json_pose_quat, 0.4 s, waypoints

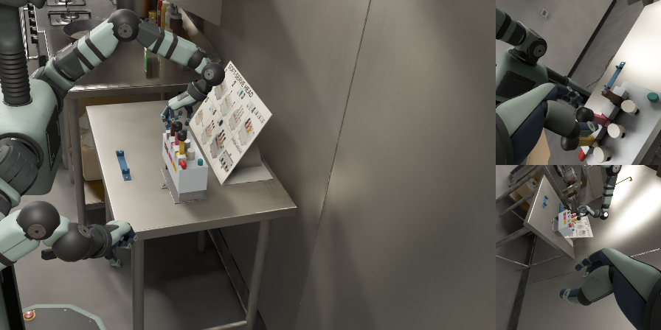R 341 -383 1118, 34 16 -93, 30 91 27, 28, tips 13 11 104, 13 67 106, 5 37 62, -8 34 55. L 453 228 1089, 0 0 -100, 100 2 0, 44, tips 17 -12 104, 20 -70 106, 4 -67 105, -9 -35 51. Base. Camera 434 -1265 1954, 14 82 -56, 99 -10 10
{"right": {"position": [0.341, -0.383, 1.118], "rotation": [0.156, 0.176, 0.965, 0.114], "gripper": 0.028, "thumb": [0.013, 0.011, 0.104], "index": [0.013, 0.067, 0.106], "middle": [0.005, 0.037, 0.062], "ring": [-0.008, 0.034, 0.055]}, "left": {"position": [0.453, 0.228, 1.089], "rotation": [0.001, -0.700, -0.714, 0.000], "gripper": 0.044, "thumb": [0.017, -0.012, 0.104], "index": [0.020, -0.070, 0.106], "middle": [0.004, -0.067, 0.105], "ring": [-0.009, -0.035, 0.051]}, "base": [0.000, 0.000, 0.000]}

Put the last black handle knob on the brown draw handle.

{"right": {"position": [0.342, -0.384, 1.118], "gripper": 0.029, "thumb": [0.012, 0.011, 0.104], "index": [0.013, 0.067, 0.105], "middle": [0.005, 0.037, 0.061]}, "left": {"position": [0.454, 0.261, 1.131], "rotation": [0.003, -0.587, -0.809, 0.000], "gripper": 0.055, "thumb": [0.013, -0.006, 0.104], "index": [0.020, -0.074, 0.105], "middle": [0.006, -0.073, 0.105], "ring": [-0.009, -0.034, 0.055]}}
